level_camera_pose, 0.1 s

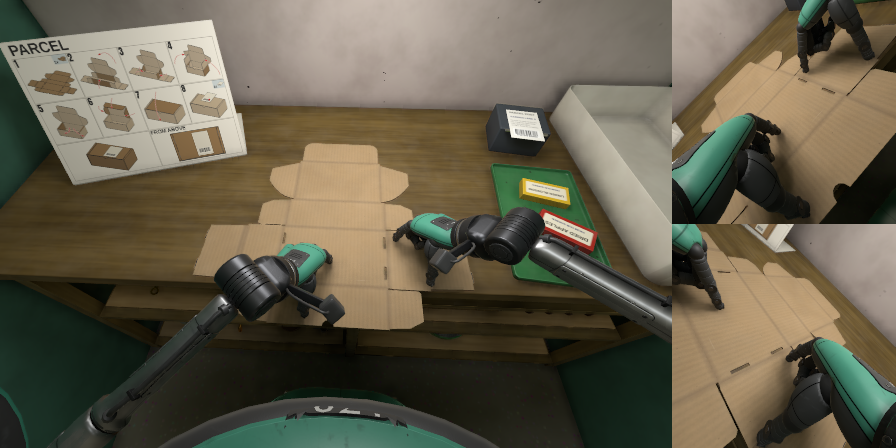R 151 527 294, -13 99 -6, -48 -1 88, 70, tips 15 -13 123, 15 100 125, 6 44 75, -10 40 66, -21 39 60. L -38 528 233, 8 100 -2, -38 1 -93, 68, tips 15 8 123, 15 -106 124, 6 -44 75, -10 -40 66, -21 -39 60. Base. Head 3 50. Camera 541, 0 81 58, 100 0 0
R538632323487599494452499588070t500500500i500500500m500500500r500500500l500500500 L490632308508600498462501407068t500500500i500500500m500500500r500500500l500500500 B500500500 E500500

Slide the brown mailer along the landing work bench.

R538633323487599494452500588055t502504501i501491502m500500501r500500501 L491632308508600498462501408066t499500500i501502501m500500501
